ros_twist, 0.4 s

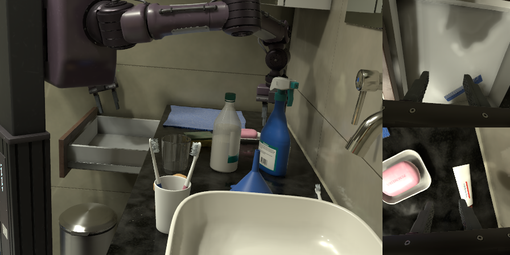R 570 -338 234, 7 -1 -100, 57 -82 4, 42. L 330 305 150, 15 -30 -94, 72 -62 31, 58. Base. Camera -473 -1199 604, 61 74 -29, 78 -62 7

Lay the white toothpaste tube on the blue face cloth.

right_twist: {linear: {x: 0.025, y: -0.105, z: -0.041}, angular: {x: -0.14, y: 0.05, z: 0.24}}
right_gripper: {position: 0.042}
left_twist: {linear: {x: 0.116, y: -0.057, z: -0.004}, angular: {x: 0.22, y: 0.12, z: 0.00}}
left_gripper: {position: 0.058}
cmd_vel: {linear: {x: 0.000, y: 0.000}, angular: {z: 0.000}}
